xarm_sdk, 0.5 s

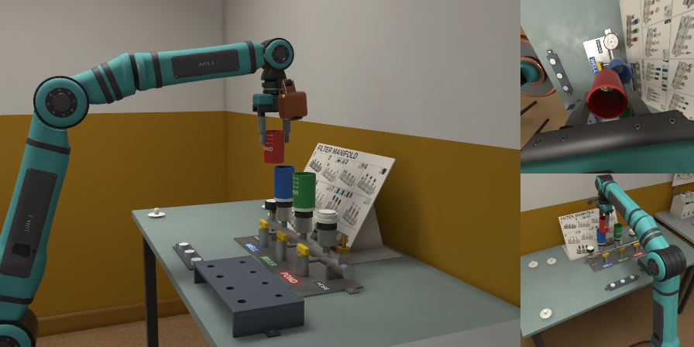R 759 60 301, 0 0 -100, 99 13 0, 57. Camera 380 -1315 439, 24 96 -16, 97 -24 0
arm.set_servo_cartesian([758.9, 59.5, 301.1, -179.9, -0.3, 97.3])
arm.set_gripper_position(439)

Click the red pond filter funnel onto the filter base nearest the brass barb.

arm.set_servo_cartesian([794.9, -79.3, 302.9, -180.0, 0.0, 97.2])
arm.set_gripper_position(363)
